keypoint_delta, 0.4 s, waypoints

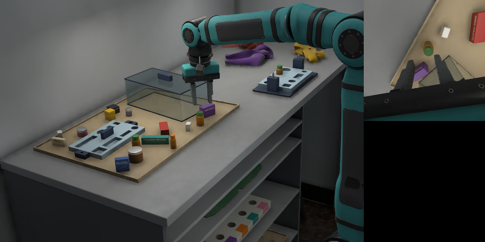R 29 645 1585, 1 100 1, -98 1 -20, 40. Base. Camera 735, -2 41 91, 100 6 0

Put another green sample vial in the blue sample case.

R492536491498500498498499499 B500500500
